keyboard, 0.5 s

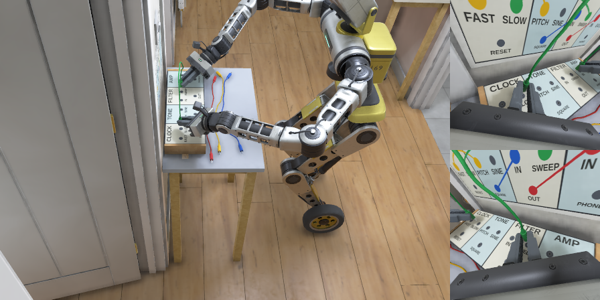R -92 1204 1353, -69 49 -54, -62 0 79, 10. L -82 1202 1142, -74 49 46, 53 0 85, 10. Base. Camera 1293, 5 76 64, 100 -6 0

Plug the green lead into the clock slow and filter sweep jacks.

R> a1 f3 x10 L> a1 f3 x10
